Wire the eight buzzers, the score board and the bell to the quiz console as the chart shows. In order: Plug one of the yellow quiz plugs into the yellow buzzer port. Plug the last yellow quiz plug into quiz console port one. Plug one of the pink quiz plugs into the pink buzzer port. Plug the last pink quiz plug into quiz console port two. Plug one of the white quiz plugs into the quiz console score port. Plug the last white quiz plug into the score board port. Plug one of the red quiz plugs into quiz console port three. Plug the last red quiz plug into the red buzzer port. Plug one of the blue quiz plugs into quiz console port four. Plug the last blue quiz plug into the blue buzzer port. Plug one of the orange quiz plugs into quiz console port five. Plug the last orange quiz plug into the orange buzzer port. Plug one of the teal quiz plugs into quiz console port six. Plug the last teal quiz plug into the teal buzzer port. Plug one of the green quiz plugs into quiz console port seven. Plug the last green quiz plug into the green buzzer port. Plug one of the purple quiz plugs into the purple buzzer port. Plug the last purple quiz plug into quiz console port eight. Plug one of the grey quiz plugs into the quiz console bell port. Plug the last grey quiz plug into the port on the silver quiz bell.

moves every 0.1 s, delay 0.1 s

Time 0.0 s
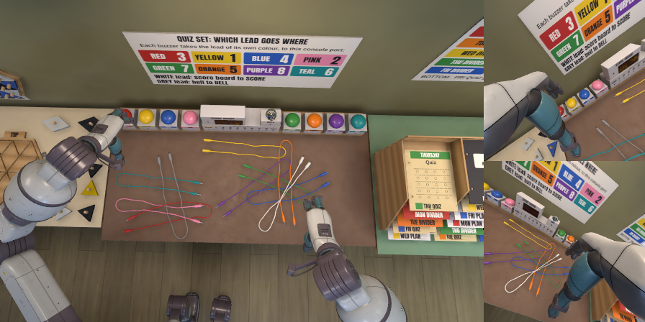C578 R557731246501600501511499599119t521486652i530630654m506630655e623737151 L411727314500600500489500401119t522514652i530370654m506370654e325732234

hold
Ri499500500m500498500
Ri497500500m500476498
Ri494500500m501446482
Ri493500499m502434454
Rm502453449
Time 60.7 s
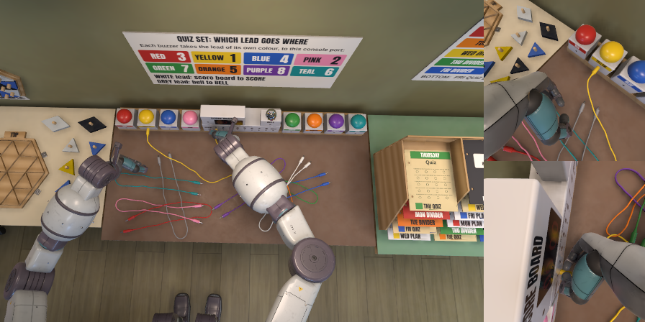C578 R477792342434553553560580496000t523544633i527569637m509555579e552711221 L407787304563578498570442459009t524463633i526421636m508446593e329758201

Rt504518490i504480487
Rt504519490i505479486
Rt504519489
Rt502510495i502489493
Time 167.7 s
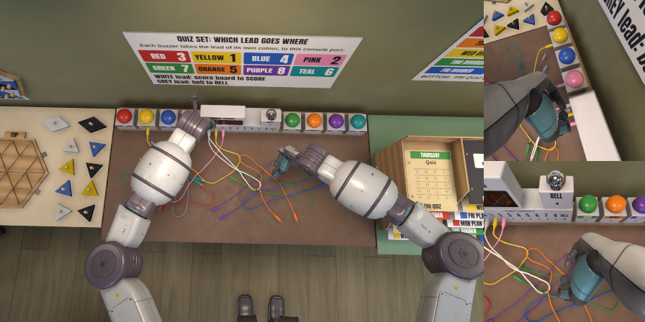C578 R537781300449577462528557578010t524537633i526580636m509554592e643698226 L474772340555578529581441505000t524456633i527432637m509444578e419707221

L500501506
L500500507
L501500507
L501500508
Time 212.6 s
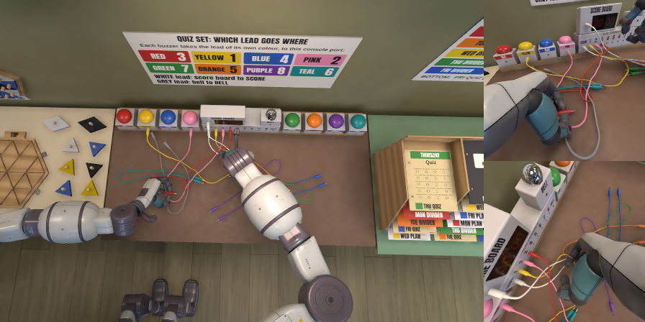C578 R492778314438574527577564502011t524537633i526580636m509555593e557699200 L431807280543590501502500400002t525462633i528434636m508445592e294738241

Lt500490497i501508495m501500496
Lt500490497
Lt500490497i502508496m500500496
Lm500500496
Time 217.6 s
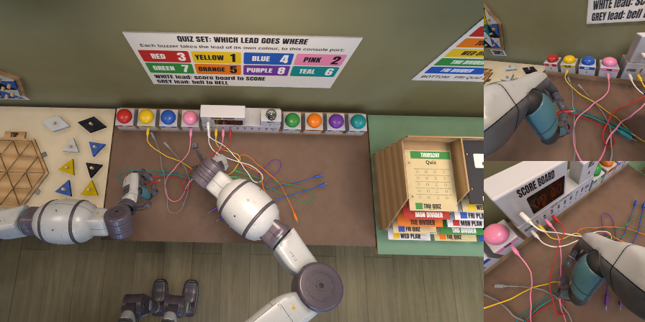C578 R466783303442581504576553538011t524537633i526580636m509555593e552702207 L418785289537590523556498417000t524459633i528435636m509444578e299737244

L486495520495481496500e508505500
L485495523494482495500e504504499
L482496525494483493500e499504498
L481496527493484492500e495503496
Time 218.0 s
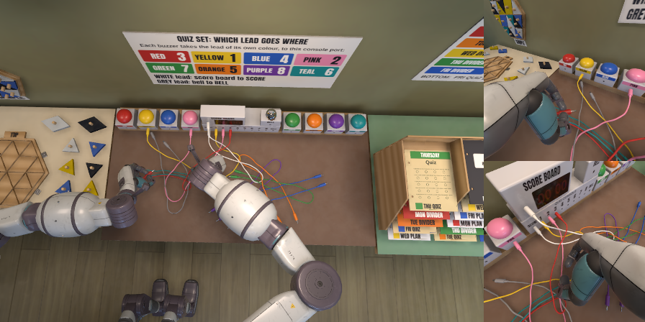C578 R465783303442581504576552540011t524537633i526580636m509555593e552702207 L411783299538589526576485437000t524459633i528435636m509444578e300739243

L479497527493485490500e492503494
R500499500 L478497527493485489500e490503493
L477502525493486489500e489505492
L478503524494486488500t502479489e489506490
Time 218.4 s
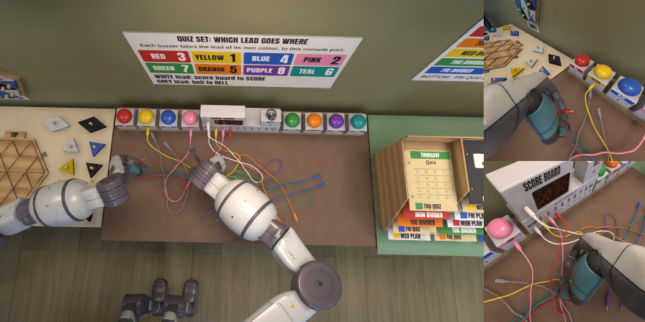C578 R465784303442581504576552539011t524537633i526580636m509555593e552702207 L404782309544586525584470454000t524459633i528435636m509444578e297740241

L478506522495486488500e488507488
L477509520496486487500e487509487
L477513517496486487500e486511485
L476515516497486487500e486512484
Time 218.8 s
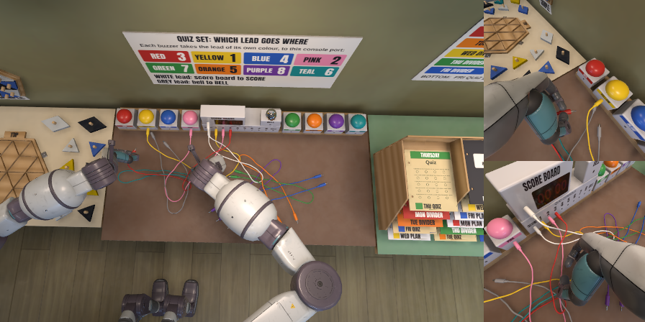C578 R465784303442581504576552539011t524537633i526580636m509555593e552702207 L395785317554579529584452474000t524459633i528435636m509444578e292744236

L477515516498486487500e488511484
L479517517498487488500
L483516521499488489500
L488517526500491491500
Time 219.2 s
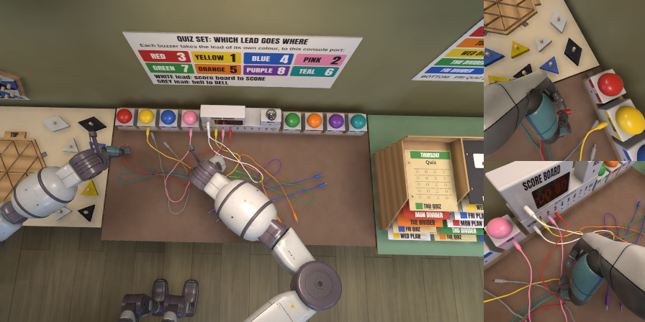C578 R465783303442581504576552540011t524537633i526580636m509555593e552702207 L386792326561569538577436493000t524459633i528435636m509444578e288748230

L494515527500494494500
L498512525500496497500e510501506
L501507517
L501503508
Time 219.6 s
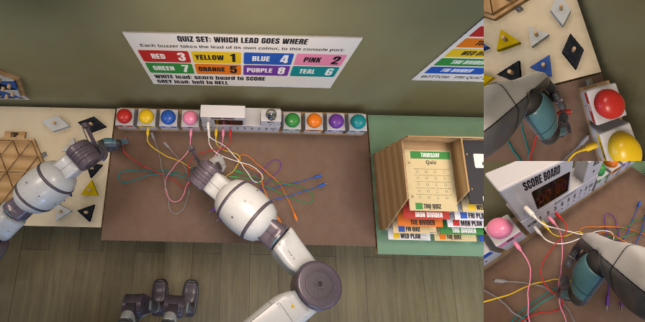C578 R465783303442581504576552539011t524537633i526580636m509555593e552702207 L384797336563566541573431498000t524459633i528435636m509444578e292750231

hold
hold
hold
hold
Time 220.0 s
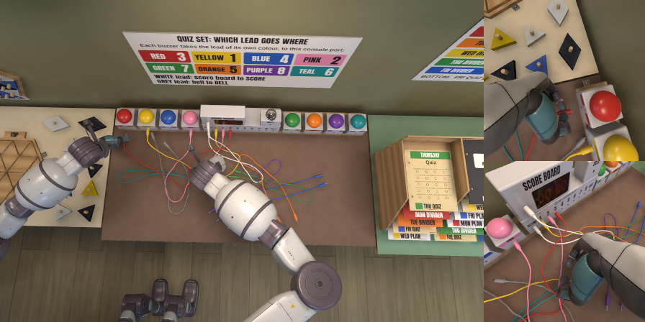C578 R465783303442581504576552540011t524537633i526580636m509555593e552702207 L384797336563566542573432498000t524459633i528435636m509444578e292750231

L500500501500500499500
L500500501500499499500
L500500501500496500500
L501500500500495500500
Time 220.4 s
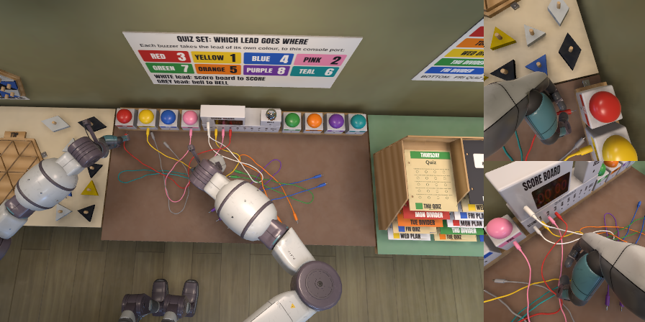C578 R465783303442581504576552539011t524537633i526580636m509555593e552702207 L384797337562565544573431500000t524459633i528435636m509444578e292750231

L501500501500494500500
L501500501500494500500
L501499501501494500500
L501499501501495500500
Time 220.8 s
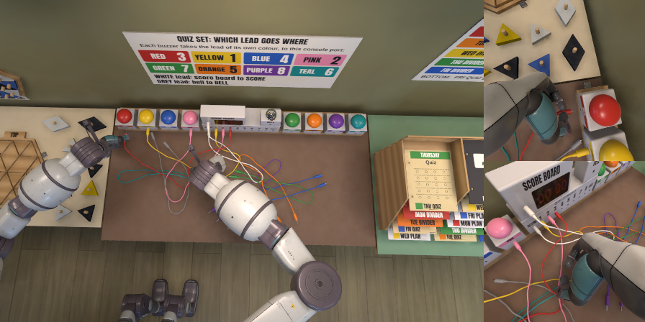C578 R465783303442581504576552539011t524537633i526580636m509555593e552702207 L384797337558565549572431506000t524459633i528435636m509444578e294751231

hold
hold
hold
L500500502497502500500
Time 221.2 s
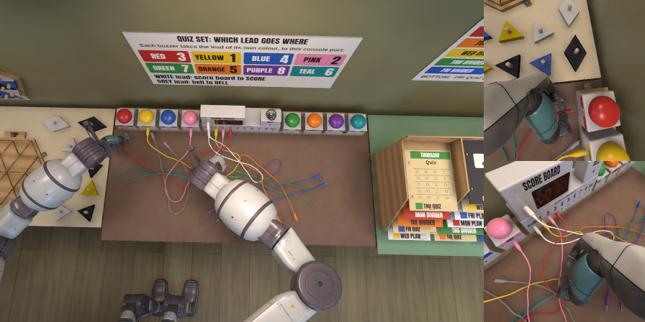C578 R465783303442581504576552539011t524537633i526580636m509555593e552702207 L385797337557565550572431506000t524459633i528435636m509444578e295752232

L499499503494504499500t501479489i505521485
L499498504
L499500502498502500500
L500500502
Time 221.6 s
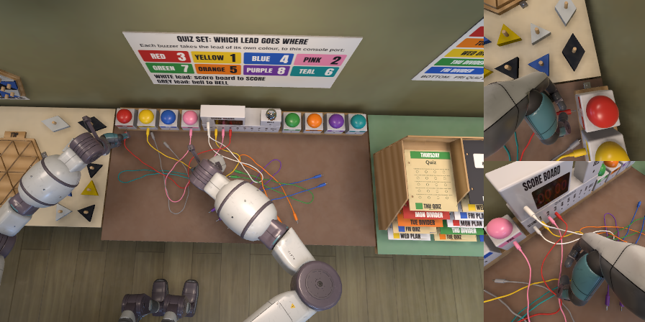C578 R465784303442581504576552539011t524537633i526580636m509555593e552702207 L384797338560567544572431507000t523459633i528435636m509444578e296750233

L500500503
L500500505
L500500505
L500499505
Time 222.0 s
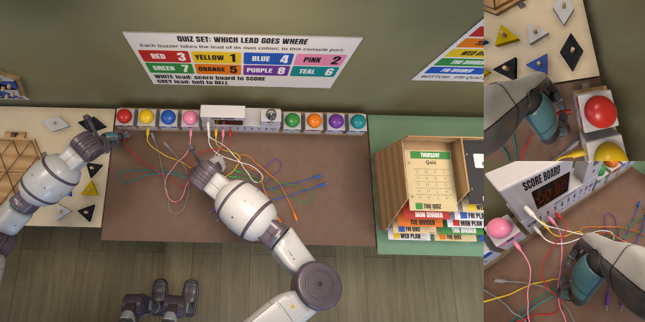C578 R465783303442581504576552539011t524537633i526580636m509555593e552702207 L384797340560567544572431507000t523459633i528435636m509444578e297750234

L501500504
hold
hold
hold
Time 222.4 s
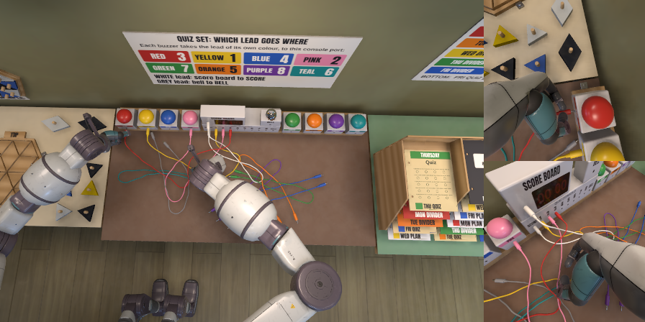C578 R465783303442581504576552540011t524537633i526580636m509555593e552702207 L384797341560567544572431507000t523459633i528435636m509444578e297750234

L501500503
L501499504
L501499505
L501500505
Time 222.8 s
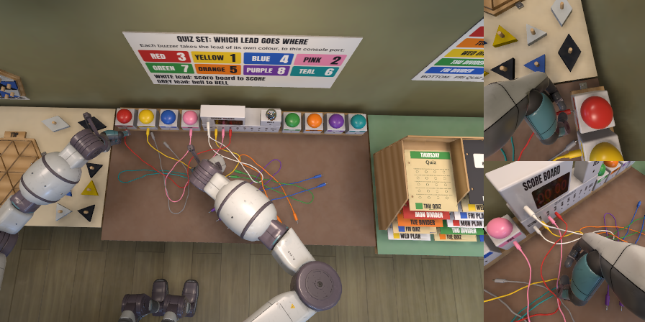C578 R465783303442581504576552540011t524537633i526580636m509555593e552702207 L384796342560567544572431507000t522459633i528435636m509444578e298750235

L502500505
L502499505e501496504
L502499505
L501499506
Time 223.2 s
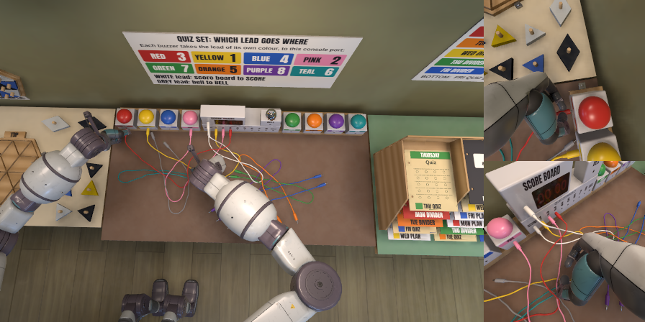C578 R465783303442581504576552540011t524537633i526580636m509555593e552702207 L385796342560567544572431507000t522458633i528435636m509444578e298749236

L502499507
L502499508
L502499508
L502498508
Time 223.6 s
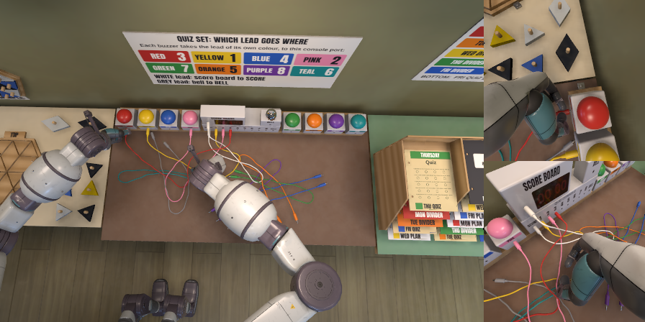C578 R465783303442581504576552540011t524537633i526580636m509555593e552702207 L385796344560567544572431508000t520458633i528434636m509444578e299749236

L502498509
L502498507
L502498506t507480490i505520486
hold
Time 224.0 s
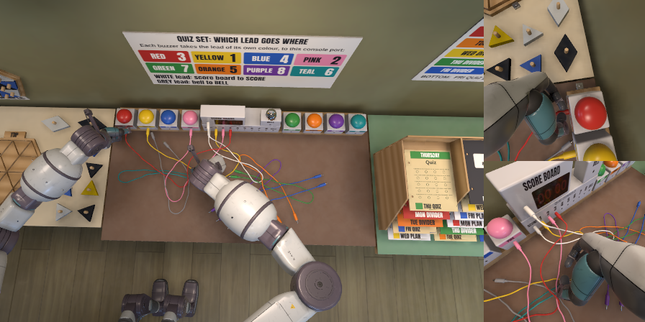C578 R465783303442581504576552540011t524537633i526580636m509555593e552702207 L385796344560567544572431508000t520458632i528434636m509444578e299749237

hold
L501499504
L501499502
L500499499
L500500497
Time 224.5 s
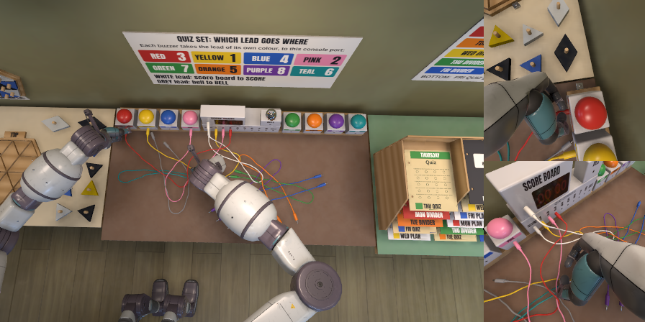C578 R465783303442581504576552539011t524537633i526580636m509555593e552702207 L385796344560567544572431507000t521458633i528435636m509444578e299749236

hold
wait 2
Lt502489495i502511493
L501500500t499500500i500501500
Lt500501500i500499500
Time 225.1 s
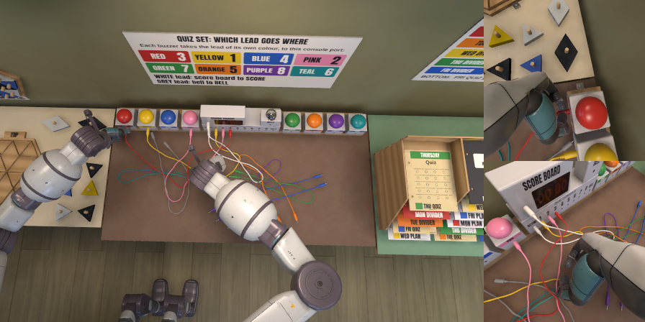C578 R465783303442581504576552539011t524537633i526580636m509555593e552702207 L385796344560567544572431507000t521459633i527434637m509444578e299749236

hold
Lt501501500i500499500
L500500499i500499500
L496496495t500505500i499495500m500500501
L493491490t501509500i498488499m500501506
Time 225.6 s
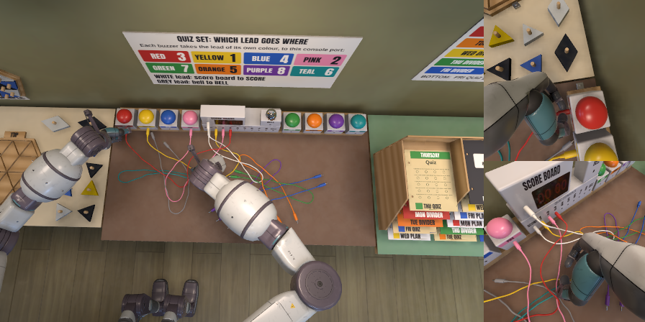C578 R465784303442581504576552539011t524537633i526580636m509555593e552702207 L385796343560567544572431507003t522461633i527431637m509444579e298749236

L493485484t502508500i499487498m500502509
L497481478t502503500i499492499m500502509e485495494
L502478471500501502500t502498500i500498500m500500507e486494496
L506477465499503505500t501497500m500499505e489493498
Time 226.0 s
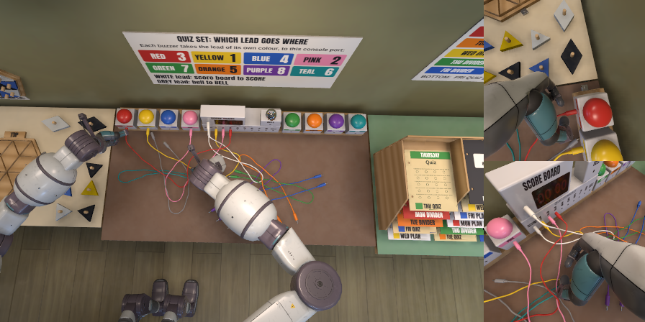C578 R465783303442581504576552540011t524537633i526580636m509555593e552702207 L383788335559567544573432507014t524467633i526419635m509446589e292747233

L506482461499505509500t500497500e491494500
L503486462499507512500t500497500m500500502e493492501
L501492468499507511500e496493502
L500494478499505508500e498494502
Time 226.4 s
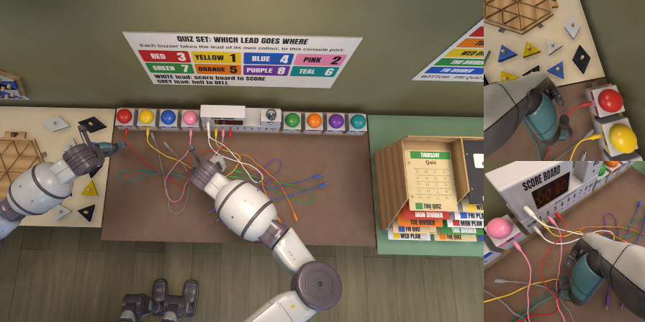C578 R465783303442581504576552539011t524537633i526580636m509555593e552702207 L384783321553575540581441502011t524464633i526420635m509446592e289745233

L500499488499503505500
L501500496499501502500
hold
hold
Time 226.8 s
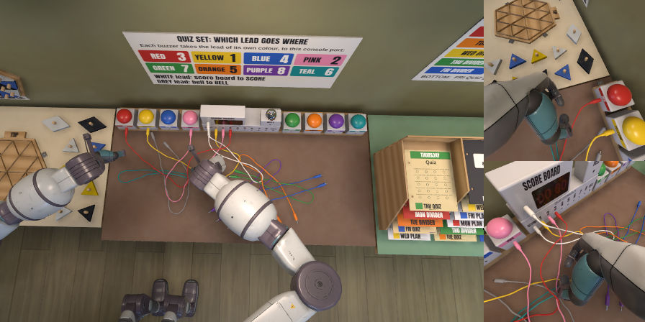C578 R465783303442581504576552539011t524537633i526580636m509555593e552702207 L384783316550578538584446500010t524464633i526420635m509446593e289744233

hold
R510498498501503499500t500496500i499503500
R522496496502508497500t500495500i499504500
R538494493503513495500
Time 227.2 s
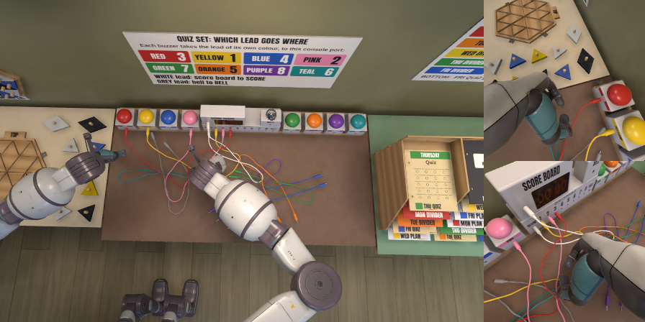C578 R467783303443582506577551538013t524535633i526582636m509555593e554701205 L384783316550578538584446500010t524464633i526420635m509446593e289744233

R547493491504515494500e515490475
R552492491504517493500e515489474
R553492491504518493500e513491476
R553493491503518492500e511493478
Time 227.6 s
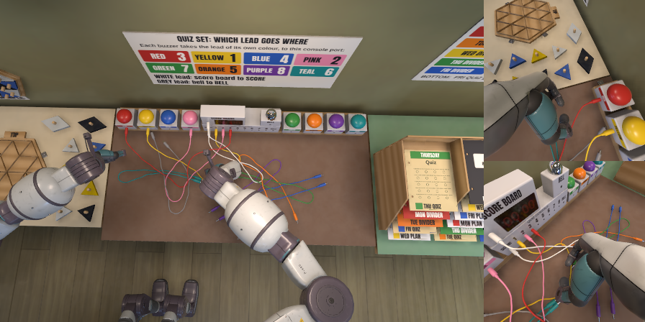C578 R487780300453585522588543522017t524532633i525584636m509555593e560698195 L384782316550578538584446500010t524464633i526420635m509446593e289744233

R553495491503518492500e509494480
R553495492502518491500
R553499492502518491500
R553501493501518491500
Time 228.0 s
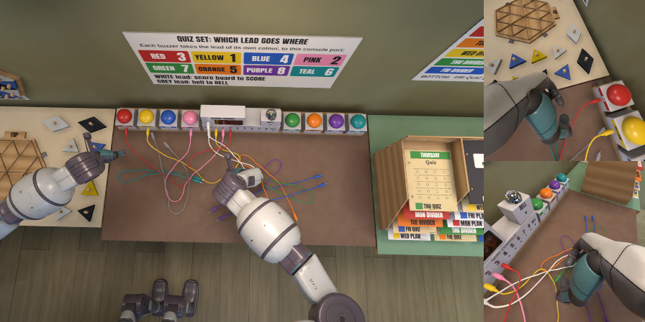C578 R512778297472589537595531498017t524532633i525584636m509555593e563696187 L384783316550578538584446500010t524464633i526420635m509446593e289744233

R553503493501519491500
R552505493500519491500e502499496
R552508493500518490500e500499500
R551510494499518490500
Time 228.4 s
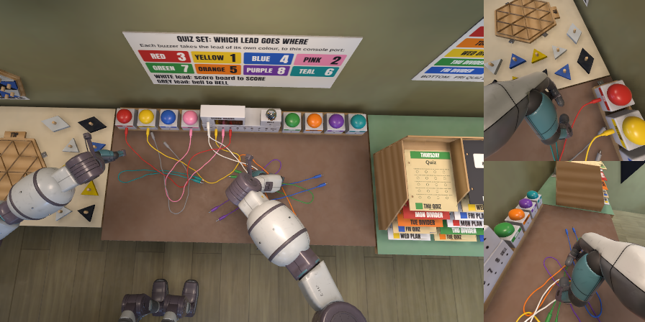C578 R534780295493590542594520473017t524532633i525584636m509555593e564696184 L384783316550578537584446500010t524464633i526420635m509446593e289745233

R552512494499518491500
R552515494498518491500
R552516494498518491500e496506510
R550516495498517491500
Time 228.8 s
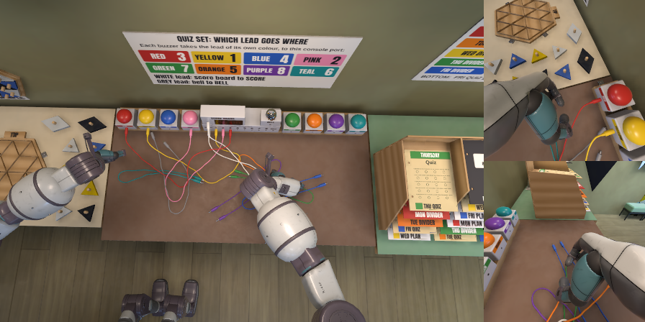C578 R556786292514591540586509450017t524532633i525584636m509555593e563698186 L384783316550578538584446500010t524464633i526420635m509446593e289744233

R547517495497516492500
R535517496498511494500
R522516498499507496500
R511511499
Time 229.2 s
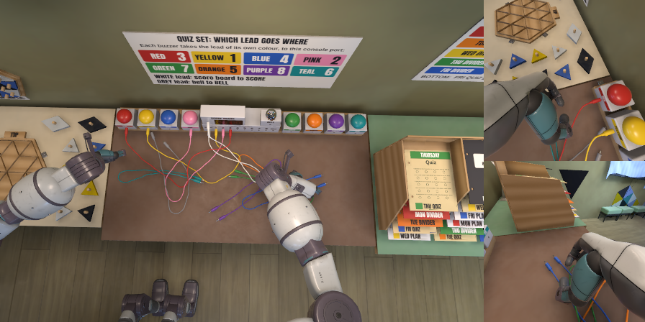C578 R572792291527590534577501437017t524532633i525584636m509555593e561701189 L384783316550578538584446500010t524464633i526420635m509446593e289744233

hold
hold
hold
hold
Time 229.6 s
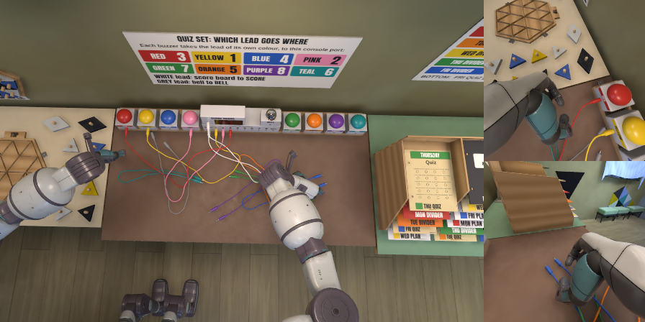C578 R573793291528590534577500436017t524532633i525584636m509555593e561702190 L384783316550578538584446500010t524464633i526420635m509446593e289744233

R506505504
R513510509
R520515514
R522516516e493505515
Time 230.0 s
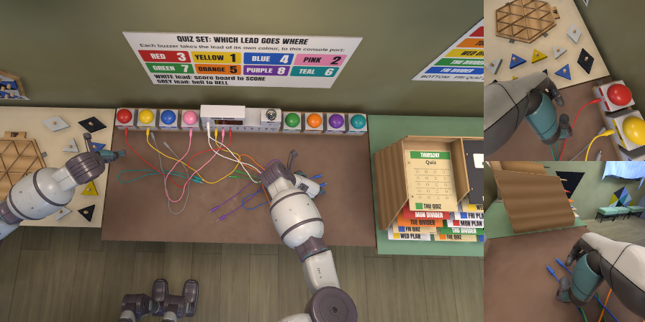C578 R576796293528590534577500436017t524532633i525584636m509555593e560703192 L384783316550578538584446500010t524464633i526420635m509446593e289744233

R519516514
R514515511500499499500
R506514506
R499512504
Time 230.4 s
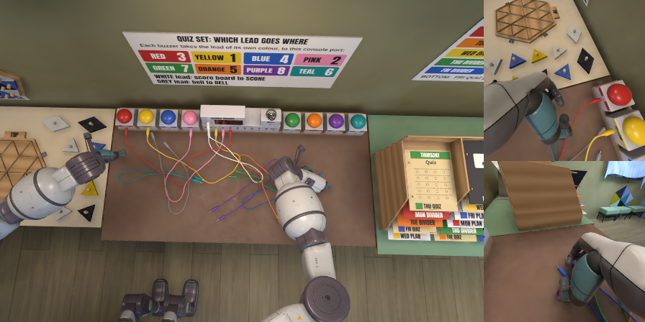C578 R583803298528590533577499436017t524532633i525584636m509555593e557706197 L384783316550578538584446500010t524464633i526420635m509446593e289745233

R495509504
R494507505
R496507504
R499508501
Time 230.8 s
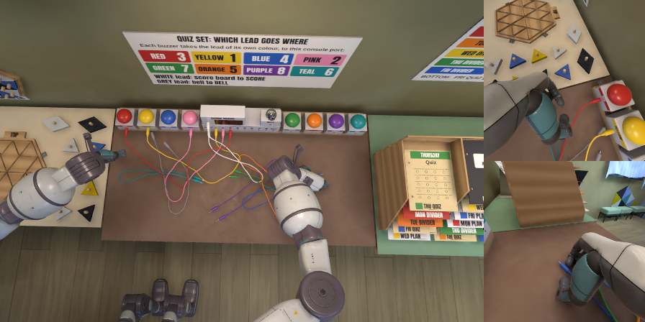C578 R581806300528590534577500436017t524533633i525584636m509555593e555708200 L384783316550578538584446500010t524464633i526420635m509446593e289745233

L500500500
hold
hold
hold
